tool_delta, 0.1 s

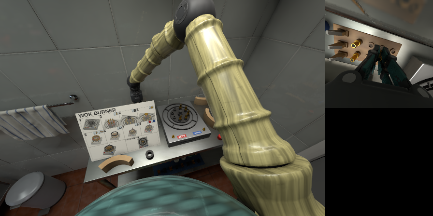R -185 590 625, 0 100 0, 96 0 27, 8. Base. Camera 678, 0 69 72, 100 0 0

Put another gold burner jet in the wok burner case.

R499558484500500500492 B500500500
